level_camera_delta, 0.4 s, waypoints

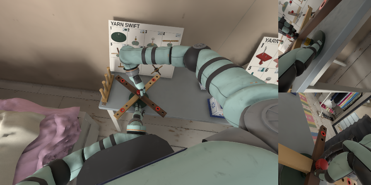R 23 579 335, 0 100 -1, 49 -1 -87, 23, tips 13 23 104, 18 59 105, 3 58 105. L 6 672 205, -14 99 5, -12 4 -99, 25, tips 47 -87 63, 23 -121 81, 4 -129 85. Base. Camera 671, 3 87 49, 100 -4 0

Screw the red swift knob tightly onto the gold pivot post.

R501500500500544500485t503523492i499487497m500490497 L500505498496501500485t500500500i500500500m503514513
